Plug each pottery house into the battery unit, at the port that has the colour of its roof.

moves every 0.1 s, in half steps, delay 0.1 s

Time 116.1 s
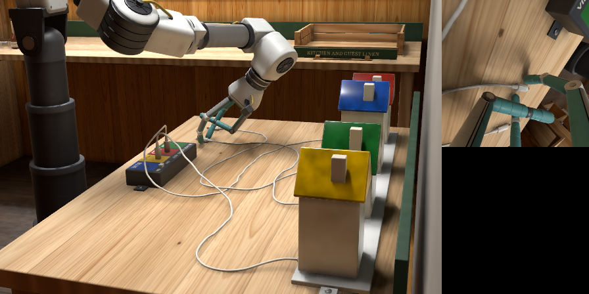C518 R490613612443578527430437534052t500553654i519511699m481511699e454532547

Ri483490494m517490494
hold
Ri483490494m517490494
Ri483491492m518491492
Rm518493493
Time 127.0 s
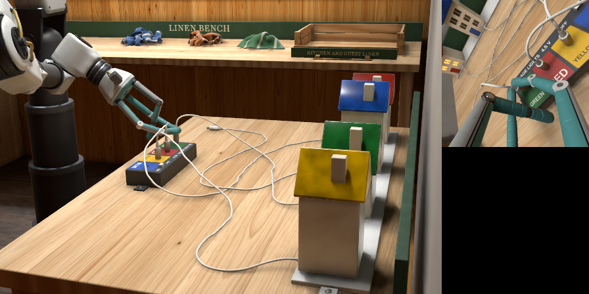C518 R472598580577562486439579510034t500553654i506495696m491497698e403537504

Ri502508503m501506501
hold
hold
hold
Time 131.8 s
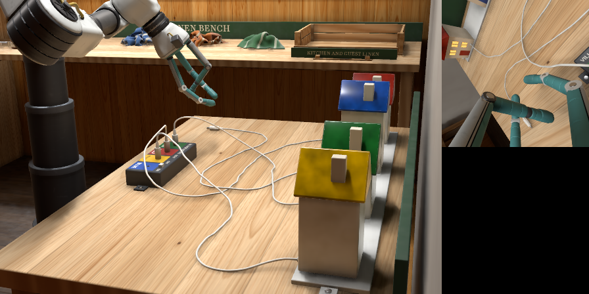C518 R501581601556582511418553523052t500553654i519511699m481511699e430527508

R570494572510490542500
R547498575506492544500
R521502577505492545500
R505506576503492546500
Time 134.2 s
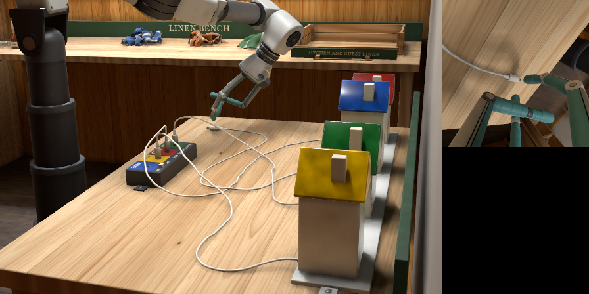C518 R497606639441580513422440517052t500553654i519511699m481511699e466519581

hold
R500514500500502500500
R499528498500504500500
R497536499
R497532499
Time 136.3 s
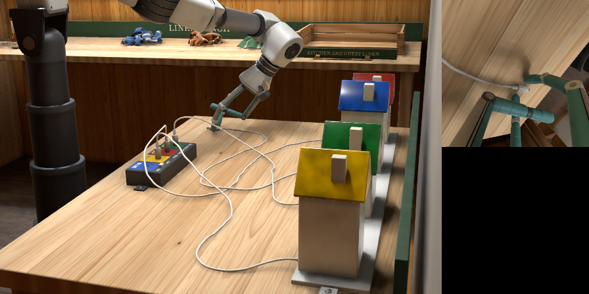C518 R497613639442580514422440519052t500553654i519511699m481511699e465521586

Ri483490494m517490494
Ri482491492m517491492
Ri482493493
Rm517494493
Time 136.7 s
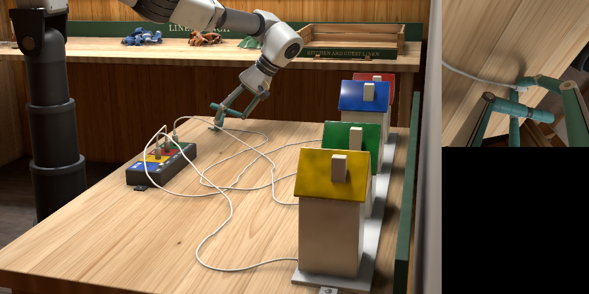C518 R497613639442580514422440519037t500553654i511503696m490502696e465521586

Ri483497494m517497494
hold
Ri483496494
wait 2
R498490501
R498480501
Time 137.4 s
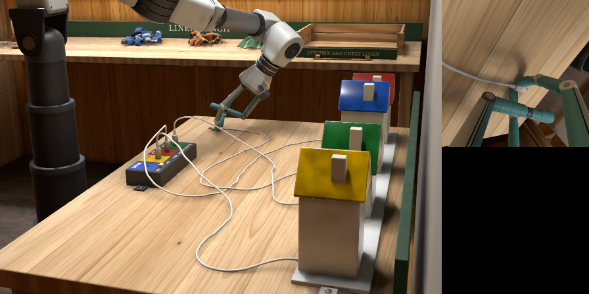C518 R497613639442580514422440519037t500553654i511502696m490502695e465521586

R498464501
R496456500
R496464500
hold
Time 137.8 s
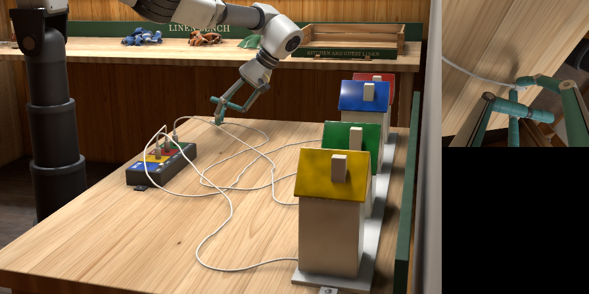C518 R497607639442580514422440519036t500553654i511501696m490501695e465521581

R498492501
hold
hold
hold
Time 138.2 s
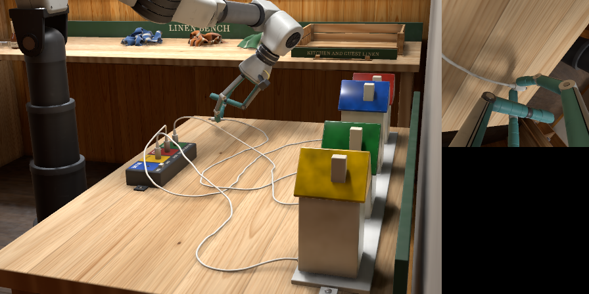C518 R497606639442580514422440519036t500553654i511501696m490501695e466520579

R499470498504500489500e507494447
R499444494508500480500
R500422482513500469500
R499420471517500462500
R502426459517502458500
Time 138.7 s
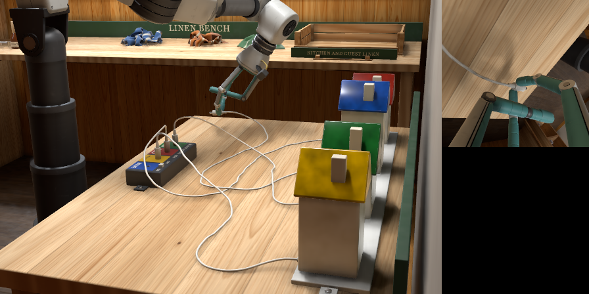C518 R498600638449585517417447517036t500553654i511501696m490501695e466520566

R502432450517502458500
R503440438517502458500
R503448431517502458500
R506456423516504456500
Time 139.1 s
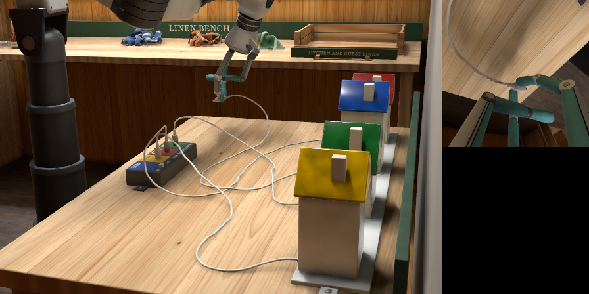C518 R501588628475593527405471513036t500553654i511501696m490501695e458519536

R508464418516506456500
R508470413516506456500
R506476410514506457500
R503480407513506455500
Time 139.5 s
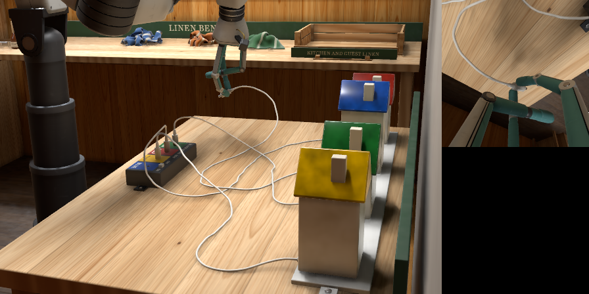C518 R504582617498594535401492515036t500553654i511501696m490501695e448520520

R499482404512508456500
R491486402509510455500
R484488401508512453500
R470492401506512454500
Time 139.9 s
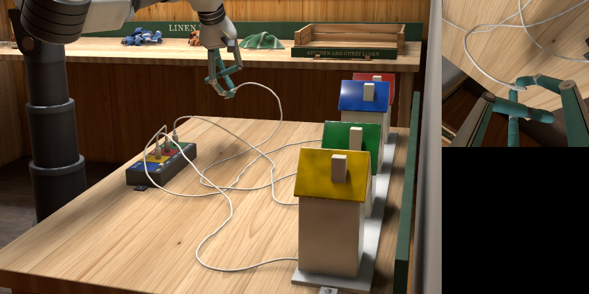C518 R506579598526587541404519520036t500553654i511501696m490501695e423520498

R458492403502512454500
R438494404498512456500
R420496408494514456500
R401498413489512461500
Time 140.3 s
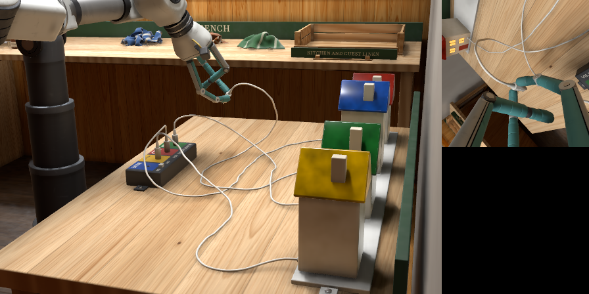C518 R502577583548578540412540526036t500553654i511501696m490501695e403518489

R390500423484512463500
R384500430478508471500
R383504436476508474500
R382506438470504477500
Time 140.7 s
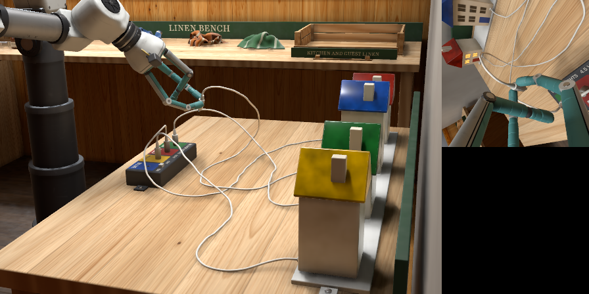C518 R483577566568568529426562527036t500553654i511502696m490501695e371505482

R383510440468502480500
R386516438464500482500
R393524438461498484500
R410536442462494486500
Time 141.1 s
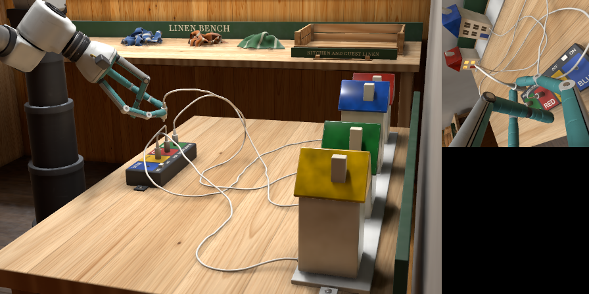C518 R466578555575564516433573518036t500553654i511501696m490501695e363493480

R431546452462492488500
R458552465470494490500
R477552480477496494500
R491554491
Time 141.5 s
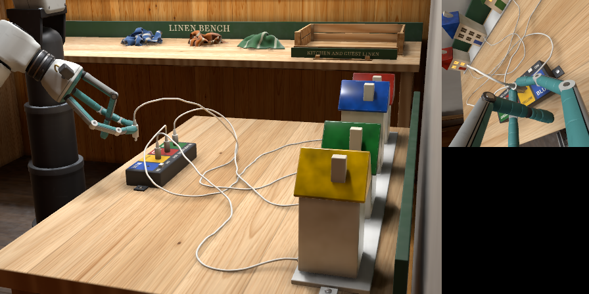C518 R453587545579560505440580498036t500553654i511501696m490501695e360490480

R499552498493498499500
R512542501
R526522503
R538508505
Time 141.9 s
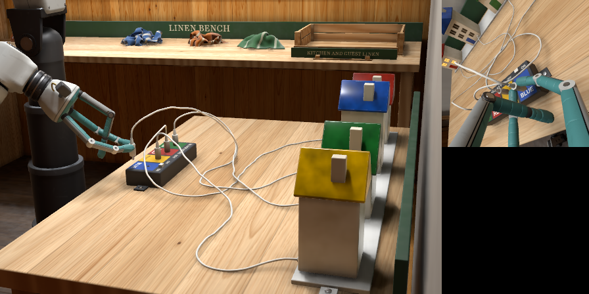C518 R452595543580560503440580494036t500553654i511501696m490501695e359496481

R544500507
R534500505
hold
hold
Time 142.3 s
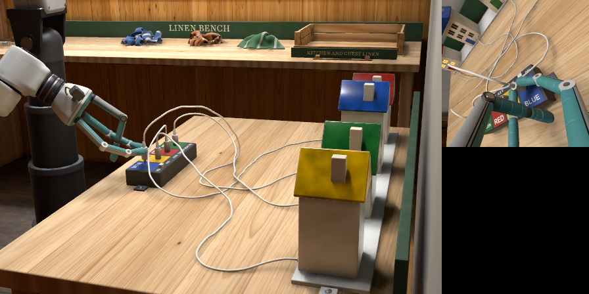C518 R459596544580560503440580494036t500553654i511501696m490501695e360500483

hold
hold
hold
R500498504
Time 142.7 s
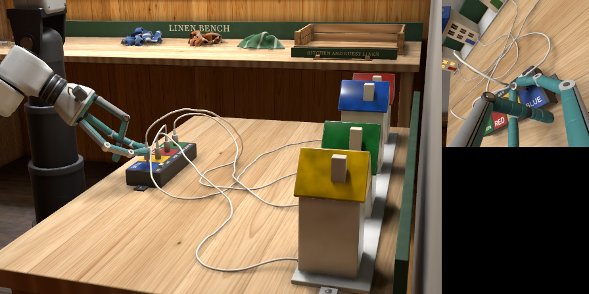C518 R459596544580560503440580494036t500553654i511502696m490501695e360501483

R503498505
hold
hold
hold
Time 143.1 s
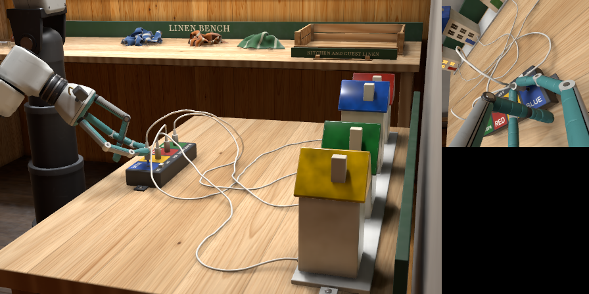C518 R460596544580560503440580494036t500553654i511502696m490501695e360501483

R499504503
R499510503
R499514503
R499516503
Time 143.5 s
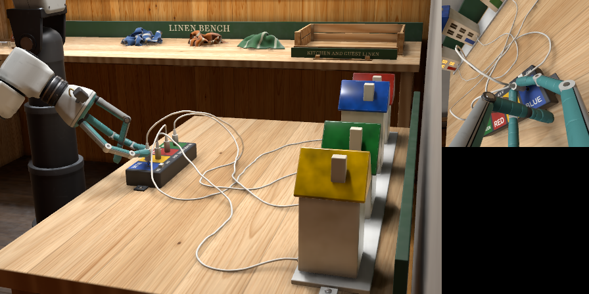C518 R460597544580560503440580494036t500553654i511501696m490501695e360502483

R499514503
R497516504
R496518502
R496520502
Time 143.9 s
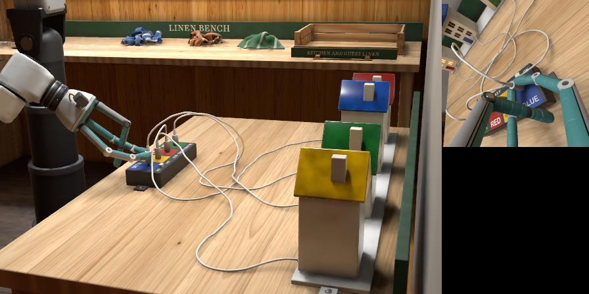C518 R459599544580560503440580493036t500553654i511498695m491498694e360504484

hold
hold
R501502502501500502500
R503496501
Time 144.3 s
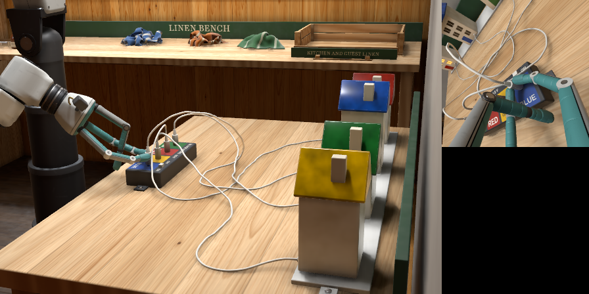C518 R459601544580559503441580493038t500553654i511495694m491495694e360505484

R503494501
hold
R501498502
hold
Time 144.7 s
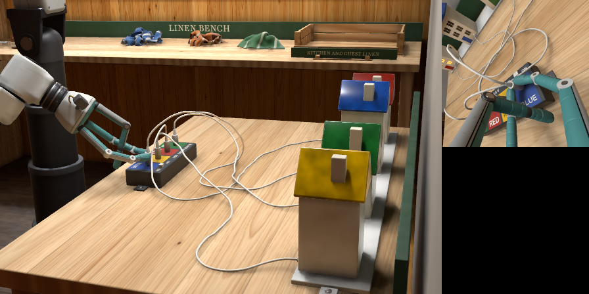C518 R459600544580560503440580494037t500553654i511497695m490497694e360504484

hold
Ri508505499m492505499
Ri507504498m493504498
Ri507504498m493504498
Ri508506501m492506501
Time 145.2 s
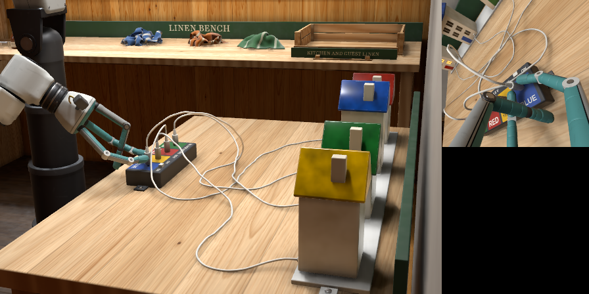C518 R459600544580560503440580494043t500553654i516500694m485501693e360504484

Ri502506504m498505504
Ri496505504m504504504
Ri494502503m506502503
Ri496502502m503502503
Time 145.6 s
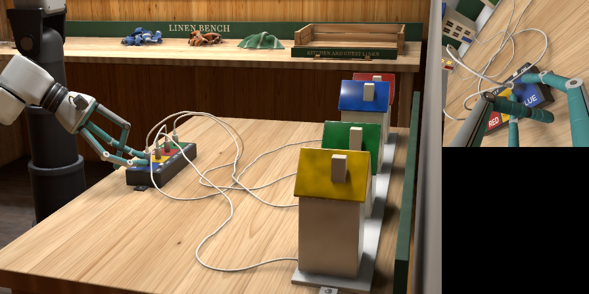C518 R459600544580560503440580494047t500553654i518507697m484507696e360504484

hold
hold
Ri500500501
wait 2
R502488504
R504478504
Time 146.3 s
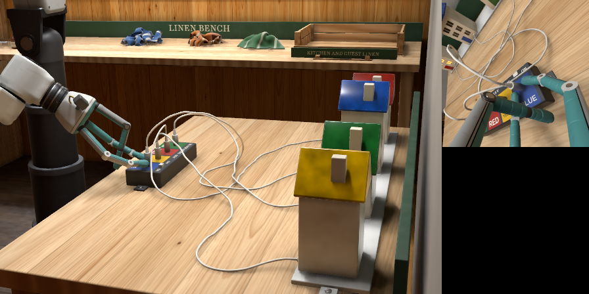C518 R459600544580560503440580494046t500553654i515509700m485508699e360504484

R504470504
R504470504
R504478503
R502486504
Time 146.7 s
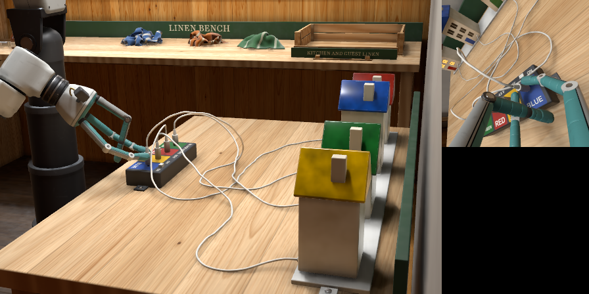C518 R460596544580560503440580494046t500553654i515509700m485508699e360501483

hold
hold
hold
Ri497498501m504498500
Ri493496498m506497499
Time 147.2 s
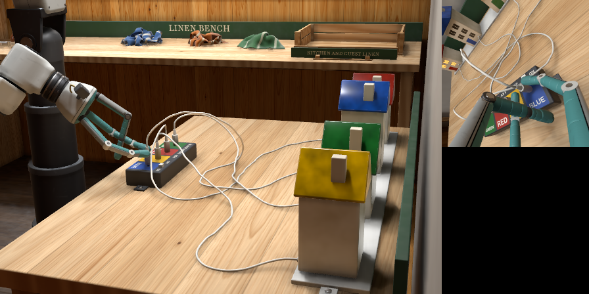C518 R460595545580560503440580494045t500553654i515508700m485508699e360501483

Ri493496498m506497499
Ri492496497m506497498
Ri494497499m506497499
Ri494497499m506497499
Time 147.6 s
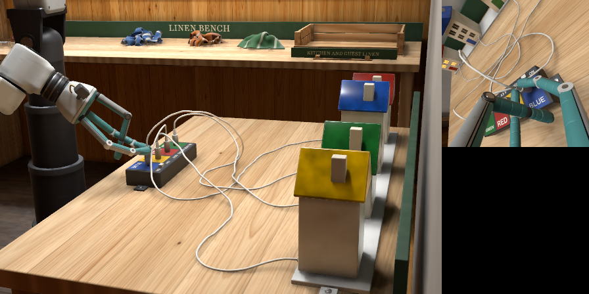C518 R460595545580560503440580494036t500553654i508504698m491505698e360501483

Ri493497498m506497498
Ri491497497m508497497
Ri491498497m509497497
Ri490499497m509498497
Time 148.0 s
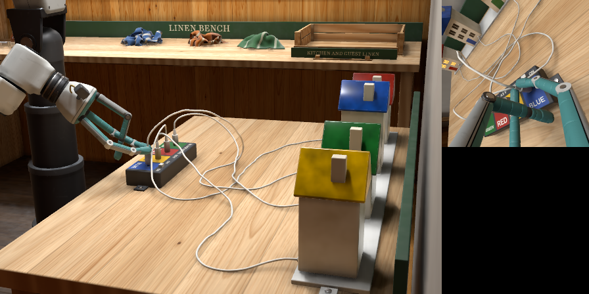C518 R460595545580560503440580494034t500553654i507503698m492504698e360501483

Rm510499497
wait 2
R499504503
R498510501
R496516502
R496520500
R493522499
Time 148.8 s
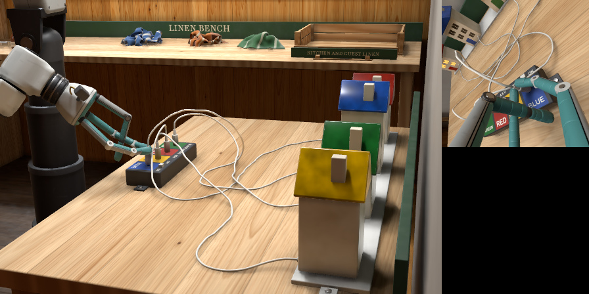C518 R460596545580560503441580494033t500553654i507499698m492501698e360502483

R492524497i492505499m509504499
Ri493508500m508507500
Ri494510501m507510500
R497514499i495511501m506511501
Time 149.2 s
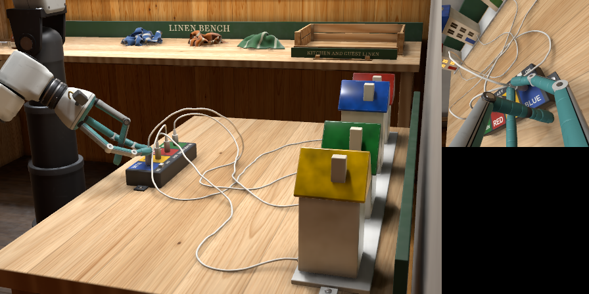C518 R459598545581559504441581494035t500553654i507494696m492496697e360503483

Ri499508502m501508502
hold
hold
R501502502
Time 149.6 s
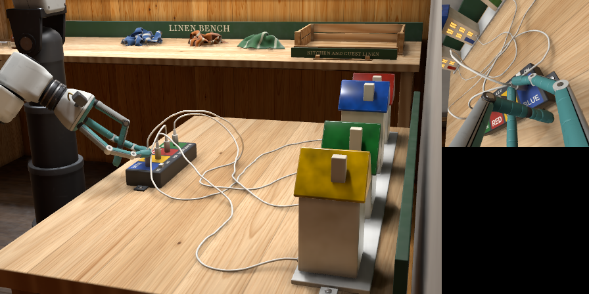C518 R459599544580559504441580494035t500553654i508495697m492496697e360503483

R503496501
R505490502
R507486501
Ri496502500m503503500
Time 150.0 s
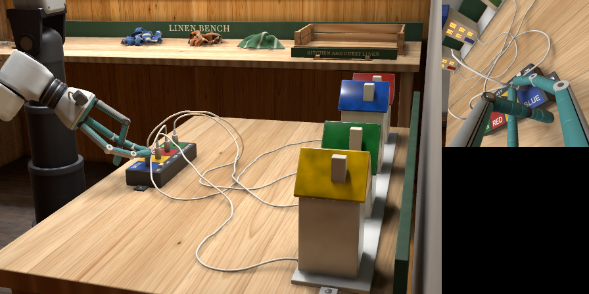C518 R460598544580560504440580494034t500553654i508499698m492500698e360502483

Ri496499499m503500499
hold
Ri497499499m503499499
R502496504i497500500m503500500
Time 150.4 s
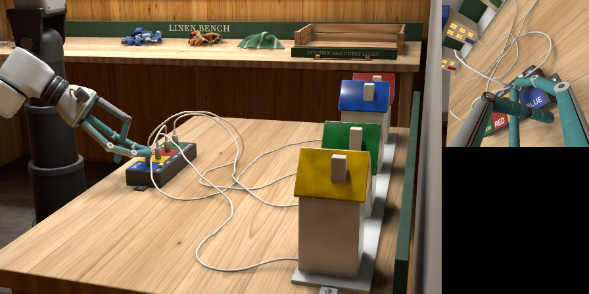C518 R460597544580560504440580494034t500553654i508500699m491502699e360502483

hold
hold
Ri503501499m496501499
hold
Ri504501499m496500499
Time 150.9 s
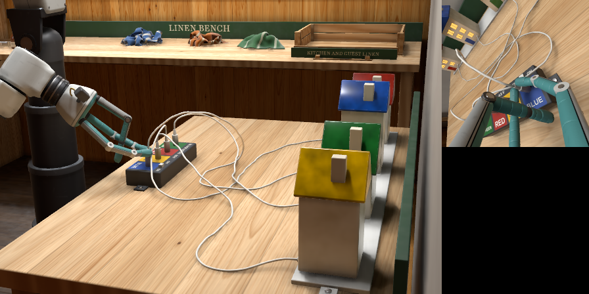C518 R460597544580560503440580494035t500553654i509501699m491503699e360502483

Ri503503500m496503500
Ri503505500m496505500
Ri504506501m496506501
Ri504505501m495505501
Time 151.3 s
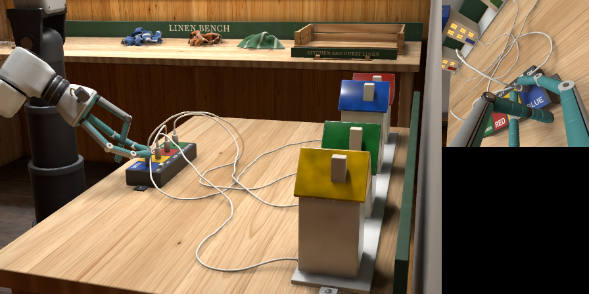C518 R460597544580560503440580494042t500553654i513504699m486506698e360502483

Ri505504501
Ri504503500
hold
Ri501501500
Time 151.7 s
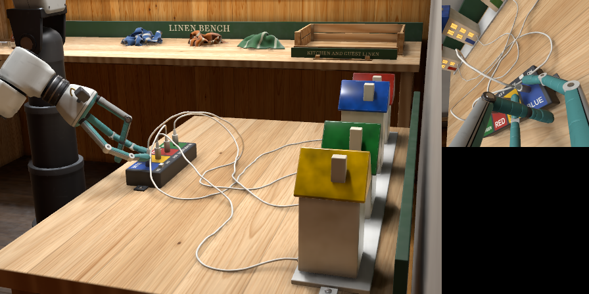C518 R460597544580560503440580494051t500553654i519510699m481511699e360502483

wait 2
R467478501500500496500
R437458500499500494500
R423444498500498491500
R433440500500498491500
